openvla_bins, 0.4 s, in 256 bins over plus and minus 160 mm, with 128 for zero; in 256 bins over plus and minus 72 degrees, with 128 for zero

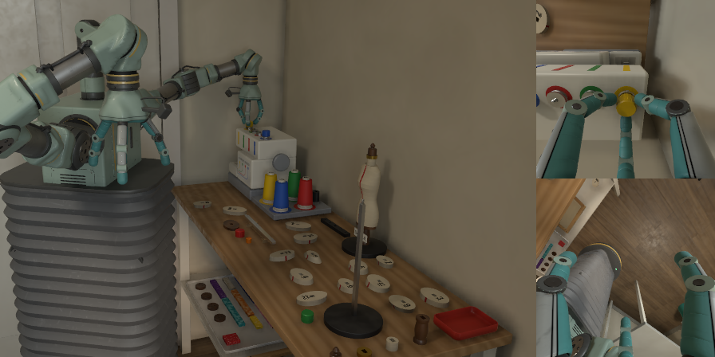R -276 -27 1077, -2 96 29, -79 16 -59, 142, tips 0 -82 147, 71 41 147, -71 41 147. L -75 -229 2202, -3 96 29, -80 -20 56, 31, tips 0 23 146, 20 -11 146, -21 -11 146. Base. Camera 696, 3 -96 -29

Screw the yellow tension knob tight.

128 128 128 128 128 128 255 128 128 128 128 128 128 128 128 128 128 128 128 130 56 106 60 128 129 128 128 128 128 127 128 128 128 128 128
